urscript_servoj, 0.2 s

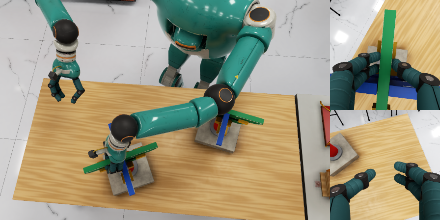R joints 91 79 -44 114 -106 81 -43, 583 -241 243, 57 10 -81, 18 -98 0, 30, tips 0 -25 145, 12 23 147, -12 23 146. L joints 114 28 -56 50 -105 84 -85, 701 -4 210, 32 -20 -93, -63 -77 -5, 15, tips 0 17 145, 12 -14 146, -12 -15 146. Torso joints 406. Base. Camera 786 254 1168, -32 -18 -93, -47 88 -1
servoj([1.5827, 1.3831, -0.7650, 1.9893, -1.8429, 1.4086, -0.7537]) # right
rq_move(193) # right
set_thumb([0.000, -0.025, 0.145]) # right
set_index([0.012, 0.023, 0.147]) # right
set_middle([-0.012, 0.023, 0.146]) # right
servoj([1.9882, 0.4864, -0.9808, 0.8651, -1.8383, 1.4645, -1.4886]) # left
rq_move(225) # left
set_thumb([0.000, 0.017, 0.145]) # left
set_index([0.012, -0.014, 0.146]) # left
set_middle([-0.012, -0.015, 0.146]) # left
set_torso([0.406])
set_base([0.000, 0.000, 0.0000])

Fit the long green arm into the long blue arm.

servoj([1.9882, 0.4855, -0.9815, 0.8639, -1.8384, 1.4644, -1.4886]) # left
rq_move(216) # left
set_thumb([0.000, 0.020, 0.145]) # left
set_index([0.012, -0.018, 0.146]) # left
set_middle([-0.012, -0.018, 0.146]) # left
set_base([0.000, 0.000, 0.0002])
